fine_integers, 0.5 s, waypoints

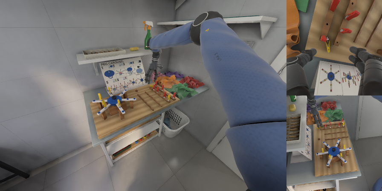R 968 -241 93, -18 19 -97, -61 75 26, 102, tips 0 -67 177, 15 57 178, -15 59 178. Base. Head -10 35. Camera 145 -19 516, 80 -14 -58, -17 -99 0
96835,-24095,9313,10218,-28362,-3659,10231,0,-6711,17699,1517,5658,17816,-1517,5883,17836,0,0,0,-1714,6100

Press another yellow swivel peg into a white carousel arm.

97100,-25107,6081,12153,-27755,-4006,6580,0,-5055,17601,1517,3319,16011,-1517,3626,16304,-4,4,3,-1689,6110
